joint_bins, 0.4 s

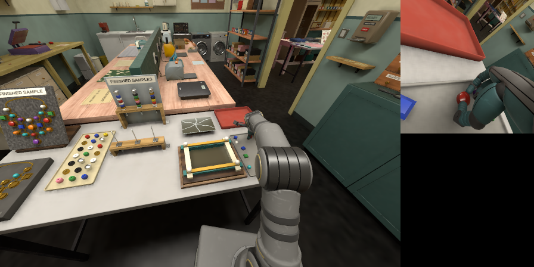R joints -15 27 -17 87 -19 36 46, 612 -32 8, 0 0 -100, 85 -52 0, 10, tips 14 23 90, 15 54 92, 6 36 61. Torso joints 407. Base. Head 8 42. Camera 39 171 528, 73 10 -68, 14 -99 0

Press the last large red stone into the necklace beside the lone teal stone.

129 118 130 116 131 150 121 0 129 130 128 129 125 127 128 128 126 128 128 128 128 128 128
